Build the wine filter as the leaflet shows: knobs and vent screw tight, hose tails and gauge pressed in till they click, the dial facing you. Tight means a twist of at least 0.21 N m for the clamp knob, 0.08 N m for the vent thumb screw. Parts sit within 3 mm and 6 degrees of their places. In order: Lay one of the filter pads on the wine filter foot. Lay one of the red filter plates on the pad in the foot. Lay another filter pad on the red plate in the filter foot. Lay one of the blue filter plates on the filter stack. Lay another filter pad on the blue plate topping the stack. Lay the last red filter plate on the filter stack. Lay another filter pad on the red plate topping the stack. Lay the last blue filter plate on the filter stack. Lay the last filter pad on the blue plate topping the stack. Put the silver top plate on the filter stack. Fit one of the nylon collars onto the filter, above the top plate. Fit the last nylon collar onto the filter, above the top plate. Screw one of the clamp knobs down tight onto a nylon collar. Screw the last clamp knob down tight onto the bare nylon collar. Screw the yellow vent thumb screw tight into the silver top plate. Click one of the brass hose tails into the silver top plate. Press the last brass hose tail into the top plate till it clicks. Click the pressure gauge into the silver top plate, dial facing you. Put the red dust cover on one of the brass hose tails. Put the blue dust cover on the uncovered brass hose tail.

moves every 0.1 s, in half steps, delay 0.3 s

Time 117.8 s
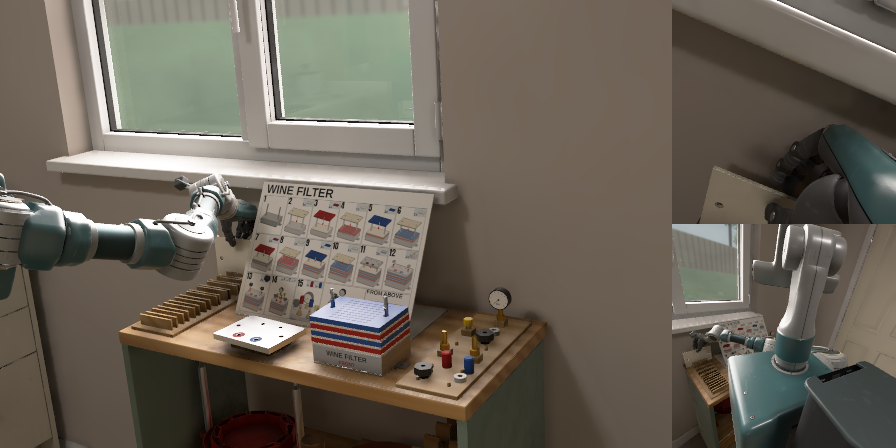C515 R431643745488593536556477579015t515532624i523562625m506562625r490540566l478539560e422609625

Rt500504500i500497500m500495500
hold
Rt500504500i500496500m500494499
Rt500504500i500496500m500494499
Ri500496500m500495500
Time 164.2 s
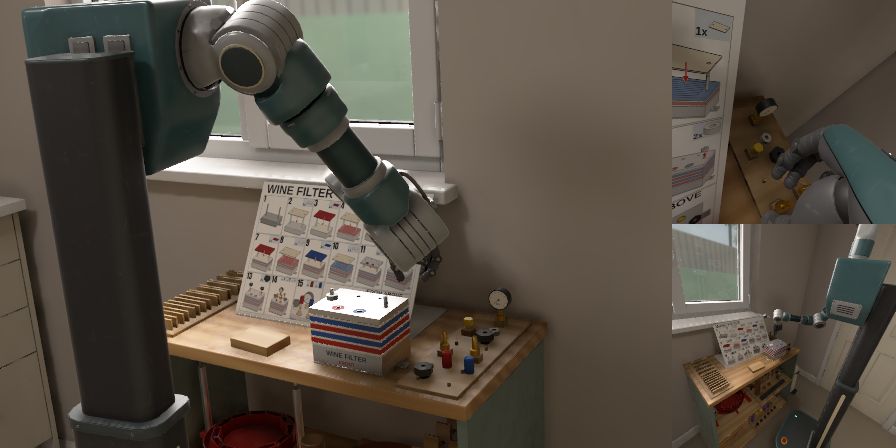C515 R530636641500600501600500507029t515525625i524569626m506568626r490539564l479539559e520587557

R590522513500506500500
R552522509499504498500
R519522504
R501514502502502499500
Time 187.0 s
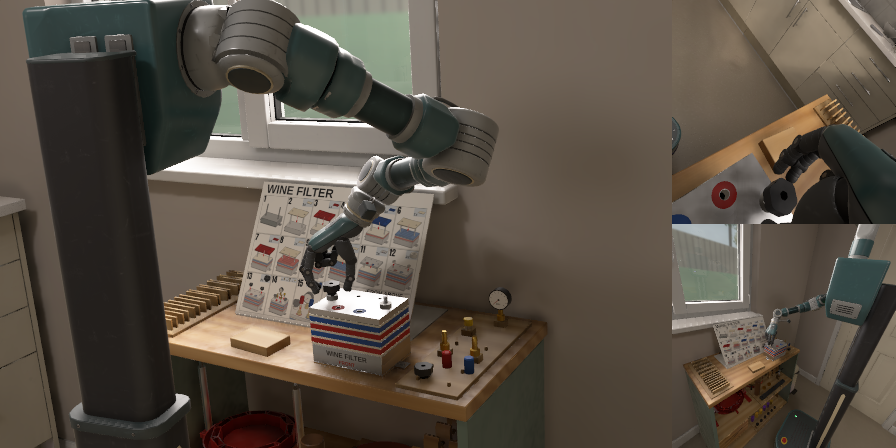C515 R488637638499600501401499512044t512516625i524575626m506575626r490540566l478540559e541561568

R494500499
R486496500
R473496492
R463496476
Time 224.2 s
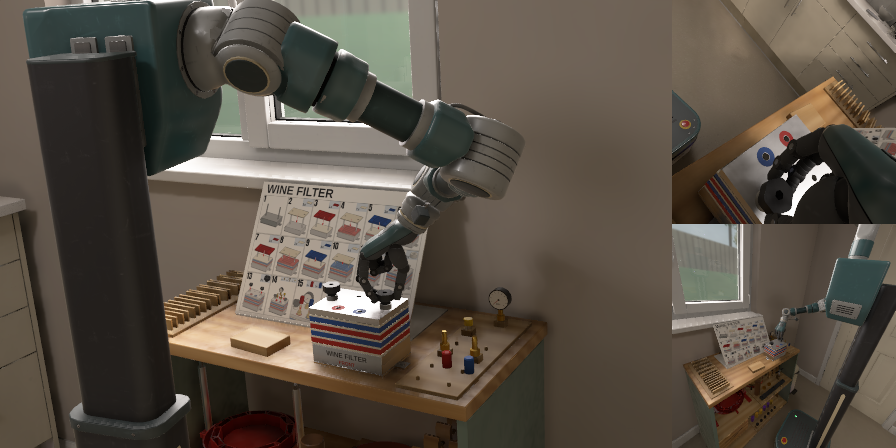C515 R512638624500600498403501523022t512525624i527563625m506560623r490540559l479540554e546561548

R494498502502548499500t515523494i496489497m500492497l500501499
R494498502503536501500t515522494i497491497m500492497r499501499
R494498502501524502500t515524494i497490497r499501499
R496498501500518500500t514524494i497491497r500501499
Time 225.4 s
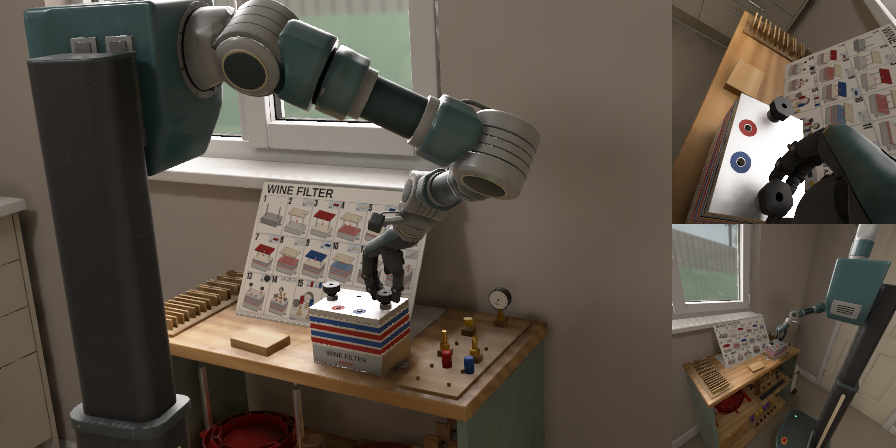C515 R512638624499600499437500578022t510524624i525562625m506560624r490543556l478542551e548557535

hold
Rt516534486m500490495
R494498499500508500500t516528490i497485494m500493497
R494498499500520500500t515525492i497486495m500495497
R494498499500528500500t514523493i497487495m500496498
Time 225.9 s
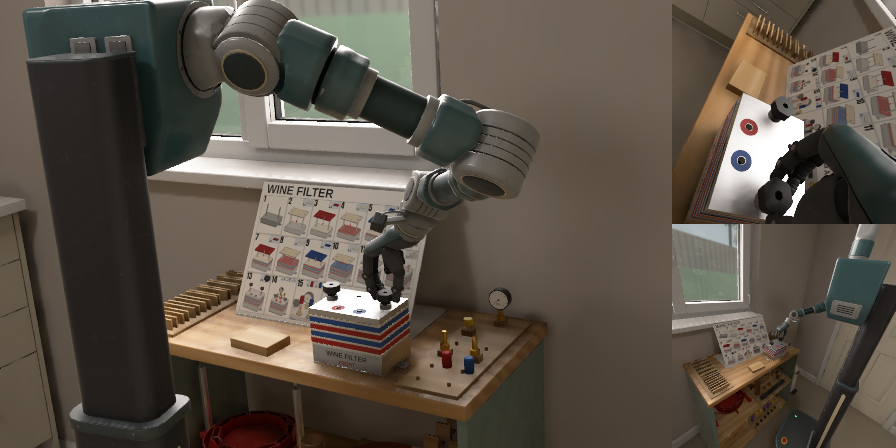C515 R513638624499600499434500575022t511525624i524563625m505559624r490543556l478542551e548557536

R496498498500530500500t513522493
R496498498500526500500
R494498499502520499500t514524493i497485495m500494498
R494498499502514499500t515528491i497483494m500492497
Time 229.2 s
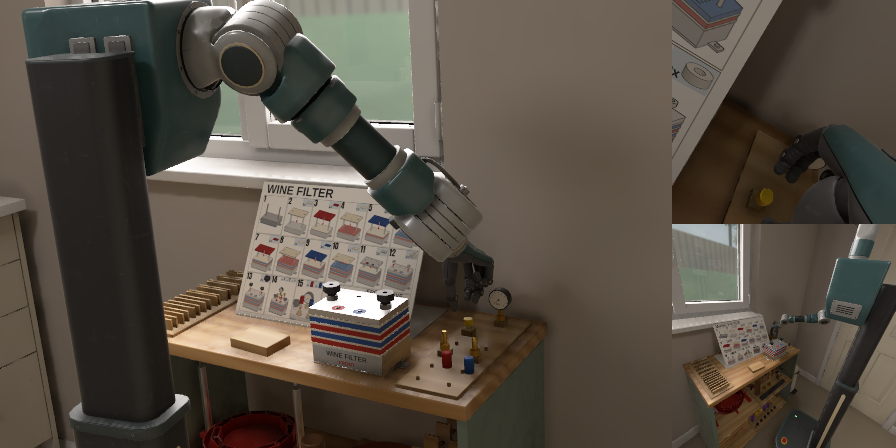C515 R551652646498600499566502575041t515518624i523575625m506575625r490540566l479539559e529581548

hold
R500506500t500505500i500495500m500495500
R503510501502500499500t500510500
R503516501t500504500i500495500m500495500
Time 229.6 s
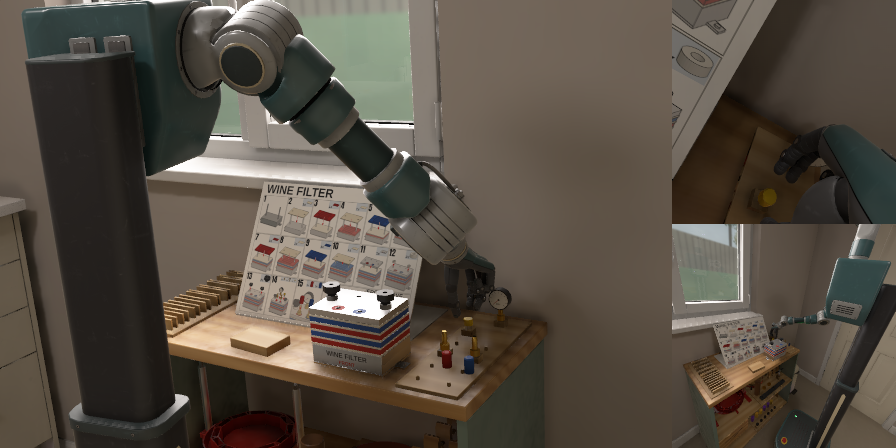C515 R551655646499600499566501575041t515518624i523575625m506575625r490540566l479539559e528582548

R500520500503498501500t500504500i500495500m500495500
R500520500t500502500i500498500m500498500
R499518498t501518495i499492498m500492497r500500498l500500499
R497514499t500502500i500498500m500498500r500500501l500500501
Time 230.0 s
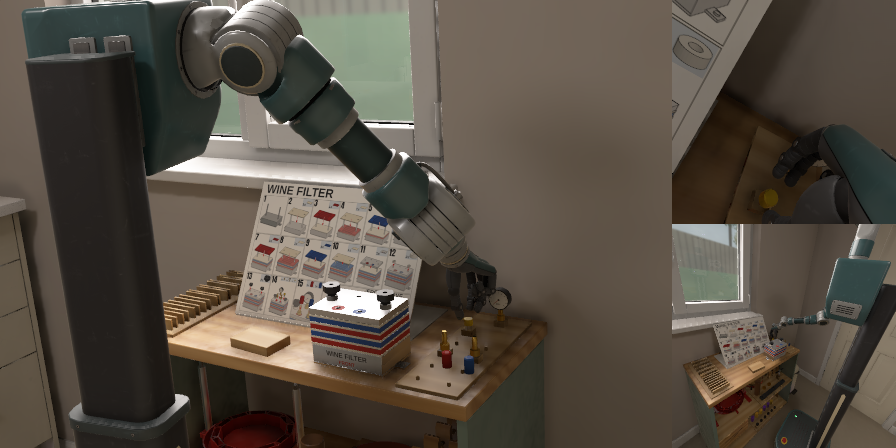C515 R552657646500600500566500575030t515525624i523570625m506570625r490540566l479539559e527583549

R497510499t501512497i499493498m500493498r500500499l500500499
R497504499t501513496i499492498m500493498r500500497l500500497
Rt501511496m500494498r500500497l501500497
Rt500505499i500496500m500497500r500500497l501500497
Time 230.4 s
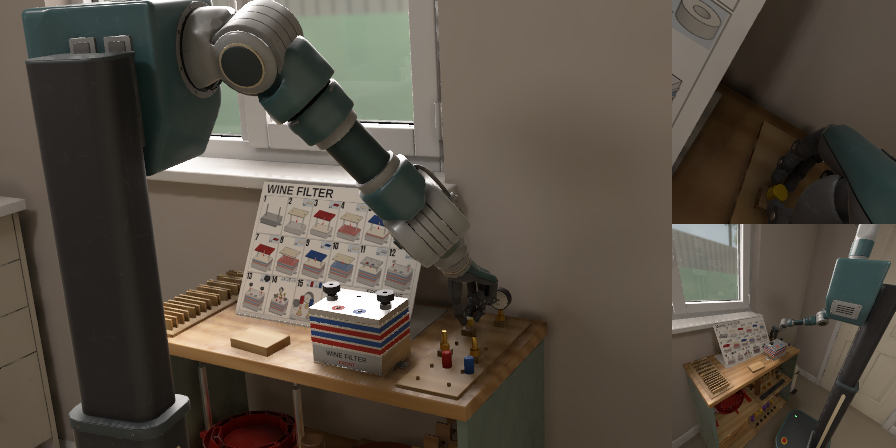C515 R552661647499600501566500575014t516535622i523564625m506564624r490540565l479539559e526584550

Rt500501500i500497500m500498500r500500497l501501498
Rl500500498
Rt500505499i500497499r500500497l500500498
R497500499499498498500l500500498
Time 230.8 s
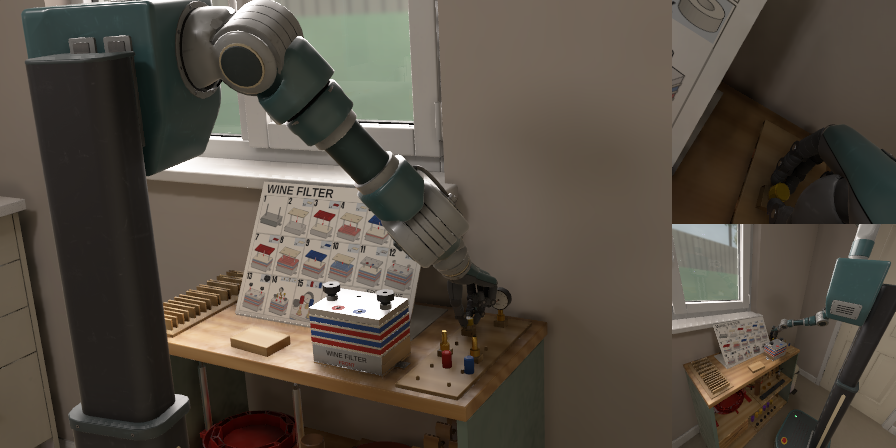C515 R552662647499600501566500575011t516536622i523562625m506562624r490540562l479539556e525584551

Rt501508498i500495499m500496499r500501497l500501498
R497500499500500500500
Rl500501499
Rt501508498m500496499r499501499l500501499
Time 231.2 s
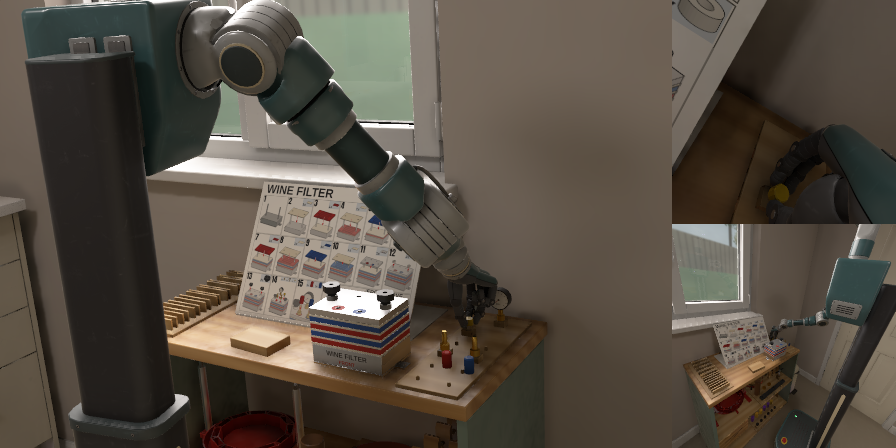C515 R552662647500600501565500576012t515535623i523561625m506561624r490540559l479540553e525584551

hold
Ri499495499r500501499
R499500498500502500500
hold
hold
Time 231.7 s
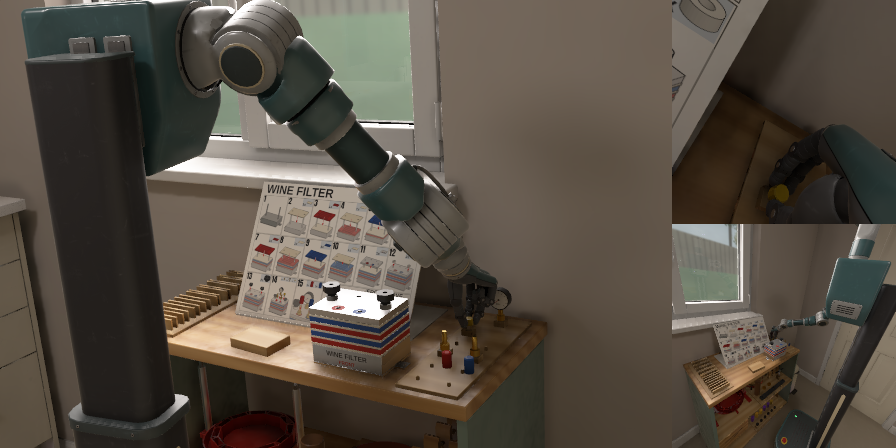C515 R552662647500600501565500576011t516535623i524560625m506561625r490542557l478542551e525584551

R497484499
R496468498
R493458497
R483456497500502500500e516488485
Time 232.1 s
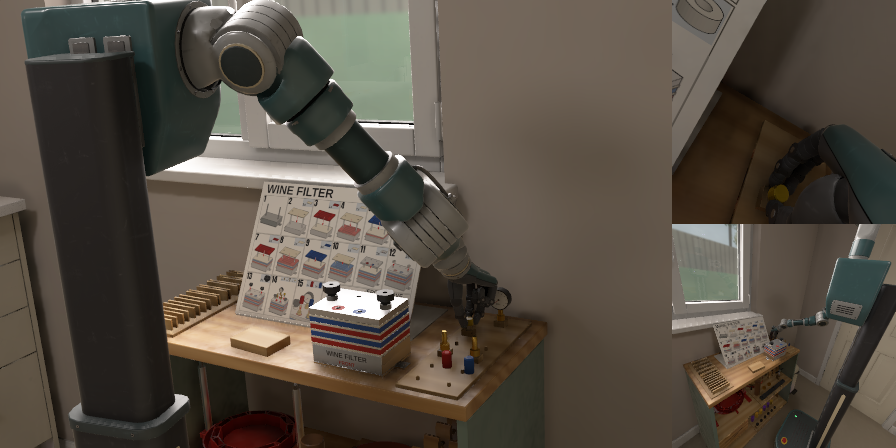C515 R552662647500600501566500575011t516535624i524560625m506560625r490542556l478542551e525584551

R458448494500508500500
R430440488500514500500
R410432480500520500500
R400428475498526501500
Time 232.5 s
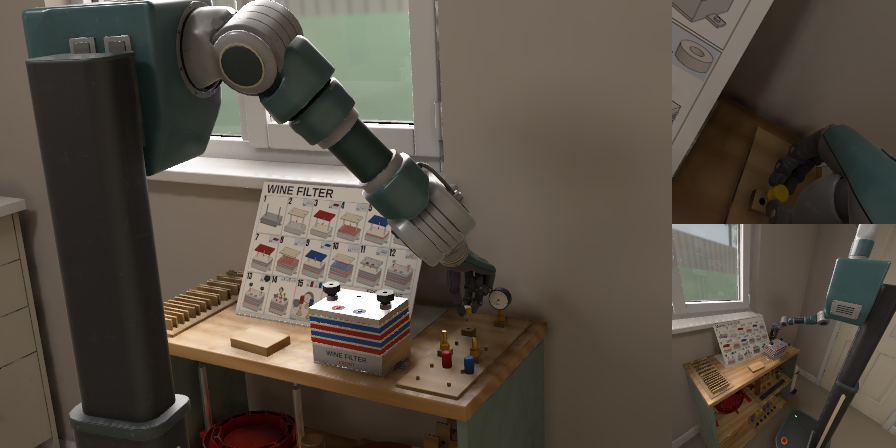C515 R551655646500600501566500575011t516535624i524560625m506561625r490542556l478542551e528582548

R394434469497528499500
R393444465497530499500e462526504
R400462465498528501500
R413484469498522501500
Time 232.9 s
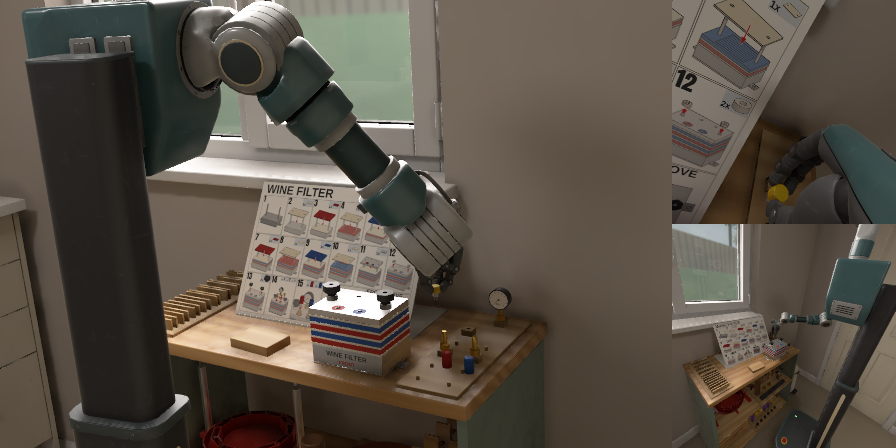C515 R534641642499600501576500565011t516535624i524560625m506561625r490542556l478542551e525585543

R441506479498514501500t502510497i499494498m500495498r499501500
R471516488
R489514495
hold
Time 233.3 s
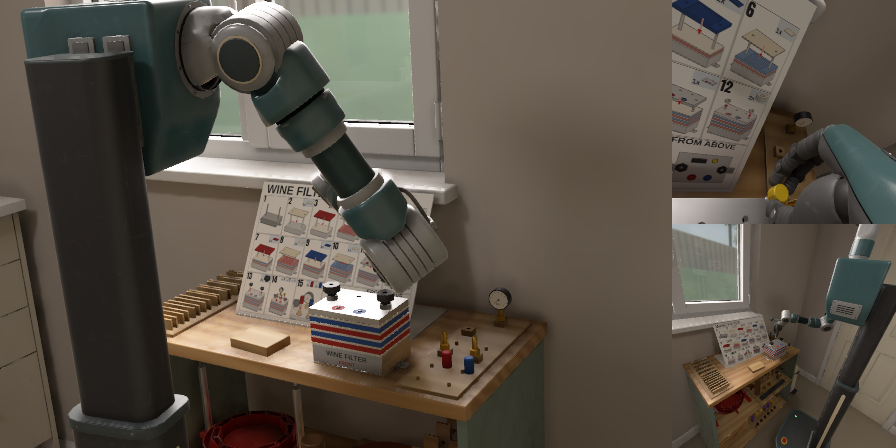C515 R513632635499600500587500549011t516535624i524560625m506561625r490542556l478542551e516591543

hold
hold
R496500501
R497504502502498499500
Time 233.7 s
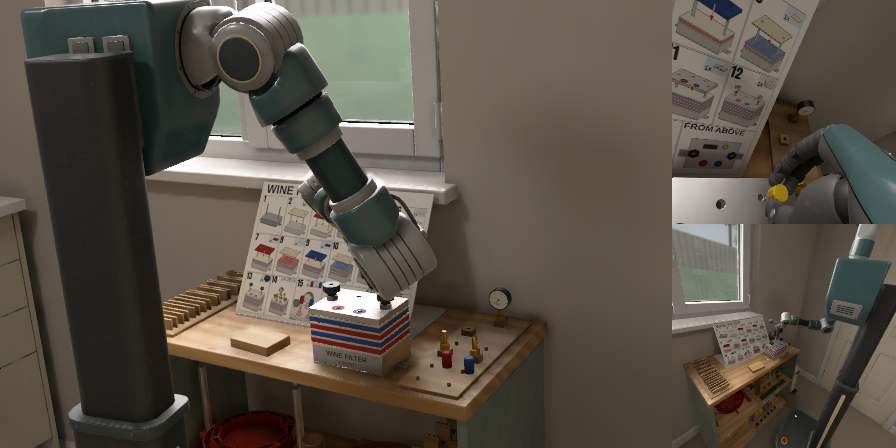C515 R510635634499600500588501547011t516535624i524560625m507560625r489543556l478542551e513593543

R498506504503498498500
R498508501504498495500
R496508501
R497510499
R497510499
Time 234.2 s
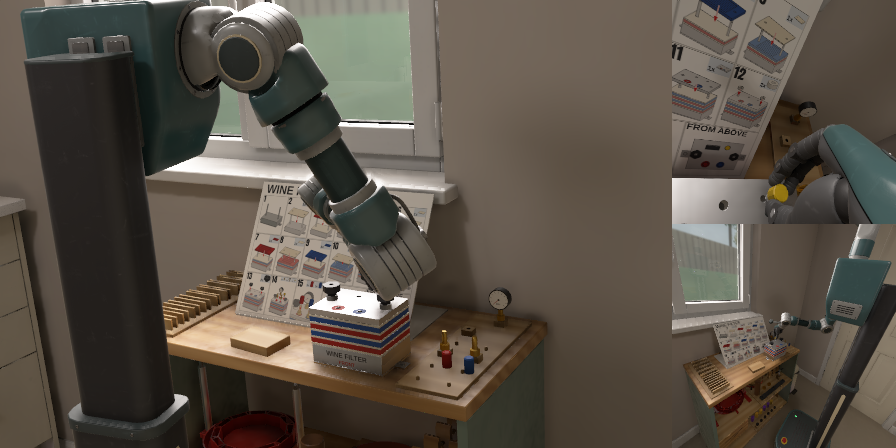C515 R510636635500600501588500548011t516535624i524560625m507560625r489543556l478542551e513593543

R497508499
R497504499
hold
hold
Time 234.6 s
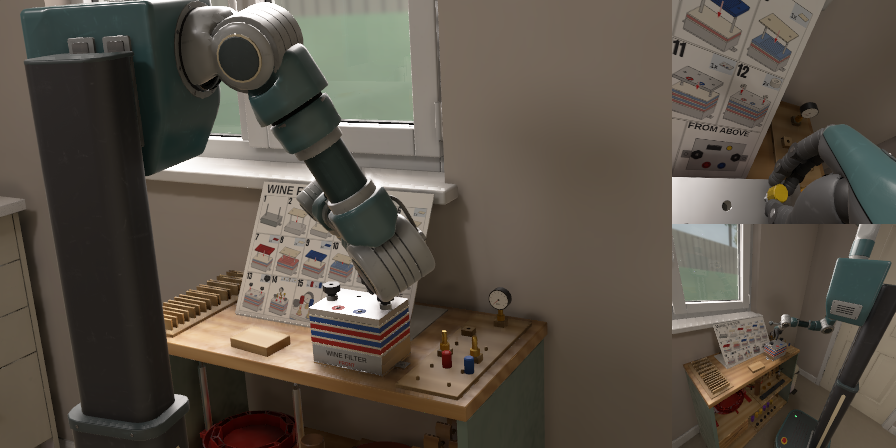C515 R510638635501600502588498548011t517534624i524560625m507560625r489543556l478542551e512593542

R497504502498500501500t500505499i499497499m500498500
R494504506497500502500t500501500i500500501m500500501
R486504512t500499500i500501500m500501500
R475504516t501499500i500502500m500502500
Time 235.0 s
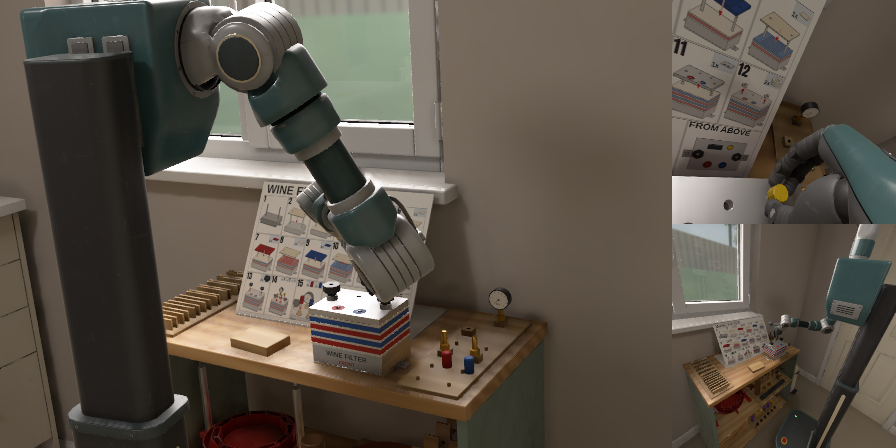C515 R509638635501600502588498548010t517534624i524560625m507560624r489543556l478542551e512593542

R469500515t501498500i500503500m500501499
R472498501t500497500i500504500m500499498
R498498468i500502500
R525500443m500496498e534484446
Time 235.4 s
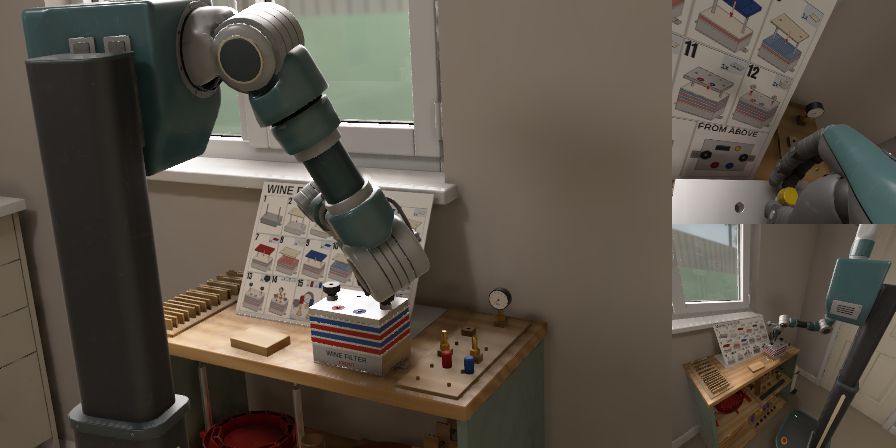C515 R507639637500600500588499548015t516533624i524561625m507566626r489543556l478542551e511594545

R548502464498500501500m498491497
R547502505m499489496
R517498544i499497499m500498500
R482498553t500499500i500500499m500502501r500499504l500499503
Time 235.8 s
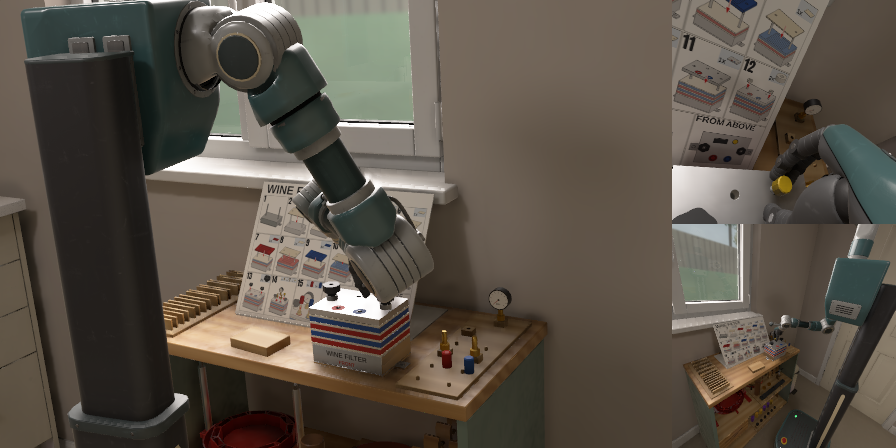C515 R509639633500600501587499549023t516531624i526569627m507567625r489543556l478542551e512593541

R452498532t505504500i500501500
R443498501t512509499r500499502l501499502
R477500458t504504499r500500502l500500502
R520498436t499500500m500501501
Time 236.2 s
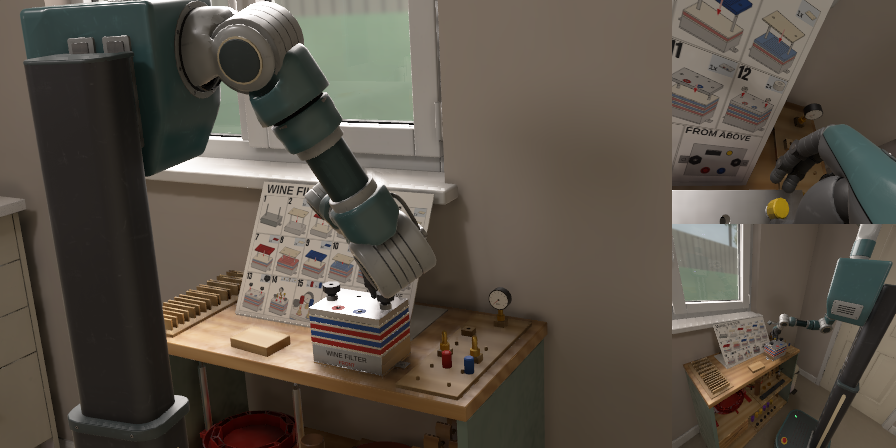C515 R511639638499600500587501549026t510523625i524564625m507563624r490542558l478541553e513592545

R547502459r500500502l500500502e535484465
R545502506m499493498r500500502e524488508
R517500544i499497499m500498499l501500501e501498542
R480498554m499500500r500500502l501500501
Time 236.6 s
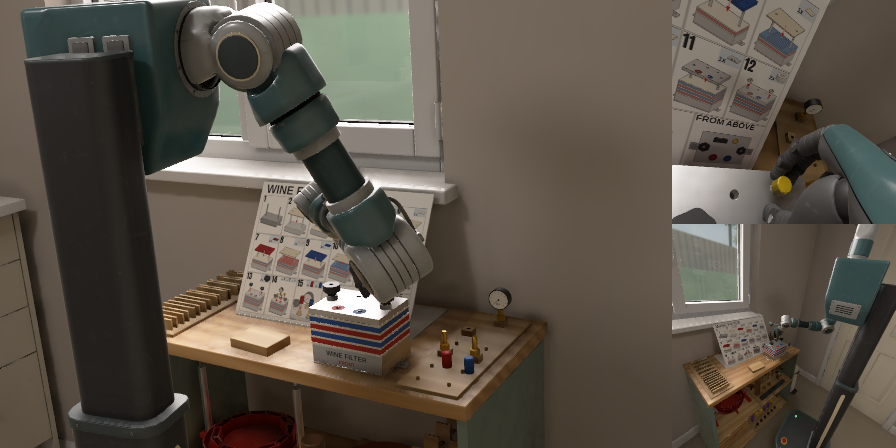C515 R509639632500600501587500549024t516530624i525570626m507568626r490542561l478541555e512593541

R450498530t505503500m500501500l500500501
R442498500t513507500i500501500r500499501
R477500458t505504499r500499501l500499501
R519498437t500501500l501500501
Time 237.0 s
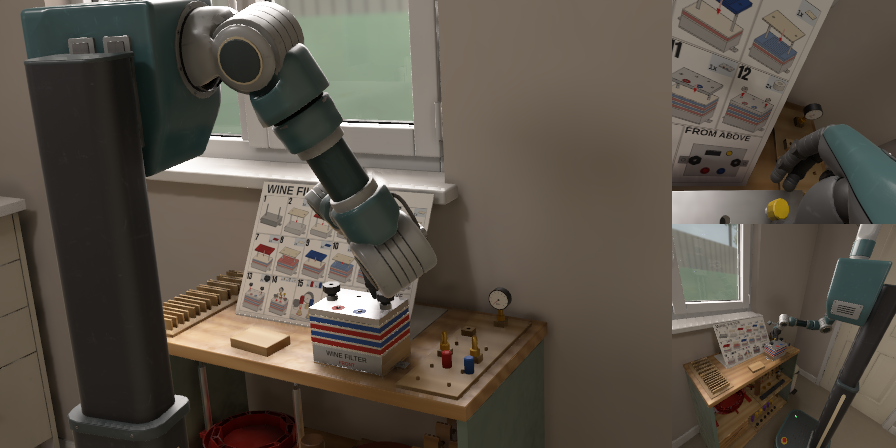C515 R511639638499600500587501549027t508523625i524565625m506565625r490542563l478540557e513592546

R547502462r500499501l501500501
R547502505m499492499l501500501e524486508
R517500544i499497500m499498500r500500501
R482498553t500499500l500499501
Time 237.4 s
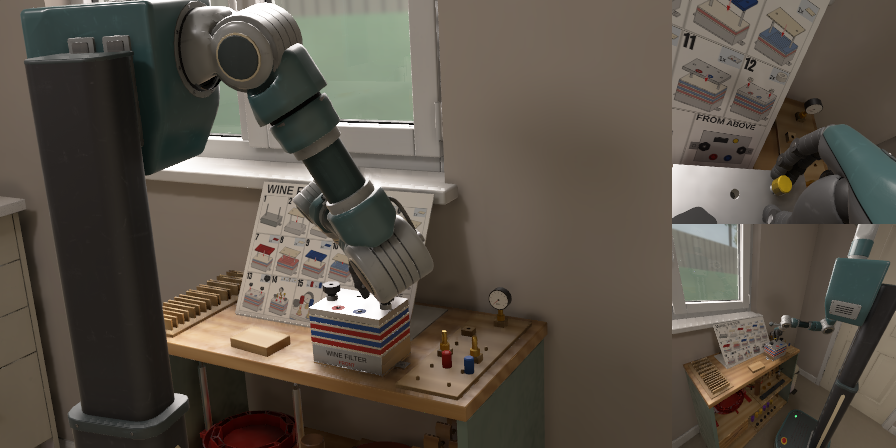C515 R509639632500600501587500549025t516529624i525570626m507568625r490541564l478540558e512593541

R450498530t505503500m500501500
R442498500t512507500
R477500458t504504500
R519498437t500501500
